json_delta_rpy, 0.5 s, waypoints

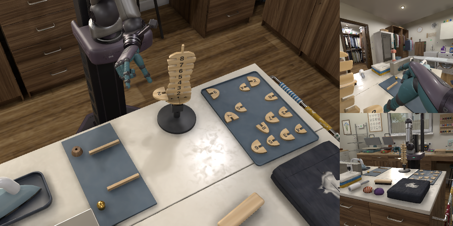R 457 -47 1100, 80 -1 -60, 33 -83 45, 72, tips 15 -12 123, 15 105 124, 6 44 74, -10 40 66, -22 39 60. Base. Camera 1263 -399 1950, -57 33 -75, 49 87 1

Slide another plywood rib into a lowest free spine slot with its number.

{"arm": {"position": {"x": -31.2, "y": 74.2, "z": -32.1}, "rotation": {"roll": 22.7, "pitch": -19.6, "yaw": -29.9}, "grip": 0.74, "thumb": {"thumb_x": 0.0, "thumb_y": 0.0, "thumb_z": 0.4}, "index": {"index_x": 0.0, "index_y": 0.1, "index_z": 0.0}, "middle": {"middle_x": 0.0, "middle_y": 0.0, "middle_z": 0.1}, "ring": {"ring_x": 0.0, "ring_y": -0.1, "ring_z": 0.0}, "little": {"little_x": -0.2, "little_y": 0.7, "little_z": -0.2}}, "base": {"forward": 0.0, "left": 0.1, "turn_left": 0.0}}
